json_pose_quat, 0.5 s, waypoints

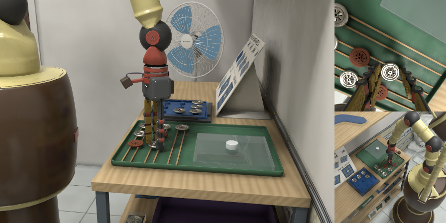R 437 -101 32, 0 -1 -100, 30 -95 1, 42. Camera 394 -990 388, 8 95 -30, 100 -8 0
{"arm": {"position": [0.437, -0.101, 0.032], "rotation": [0.003, 0.988, 0.151, -0.001], "gripper": 0.042}}

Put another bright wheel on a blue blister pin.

{"arm": {"position": [0.442, -0.085, 0.071], "rotation": [0.001, 0.987, 0.159, 0.002], "gripper": 0.033}}
